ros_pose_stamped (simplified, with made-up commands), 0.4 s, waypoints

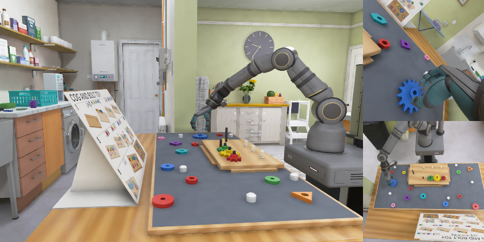R 513 -271 59, 0 0 -100, 100 -1 0, 38, tips 13 14 105, 18 65 106, 3 65 105. Base. Camera 721 882 265, -10 -98 -14, -100 10 1
pose: {position: {x: 0.5129, y: -0.2711, z: 0.0590}, orientation: {x: 0.710, y: 0.704, z: -0.001, w: 0.002}}
gripper: {position: 0.0385}
thumb: {thumb_x: 0.0127, thumb_y: 0.0140, thumb_z: 0.1048}
index: {index_x: 0.0176, index_y: 0.0648, index_z: 0.1057}
middle: {middle_x: 0.0030, middle_y: 0.0654, middle_z: 0.1053}
base: {forward: 0.0000, left: 0.0000, turn_left: 0.000}

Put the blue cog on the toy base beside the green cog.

pose: {position: {x: 0.5127, y: -0.2700, z: 0.0377}, orientation: {x: 0.710, y: 0.704, z: 0.000, w: 0.001}}
gripper: {position: 0.0365}
thumb: {thumb_x: 0.0132, thumb_y: 0.0148, thumb_z: 0.1048}
index: {index_x: 0.0173, index_y: 0.0644, index_z: 0.1057}
middle: {middle_x: 0.0030, middle_y: 0.0637, middle_z: 0.1053}
base: {forward: 0.0001, left: 0.0000, turn_left: 0.000}
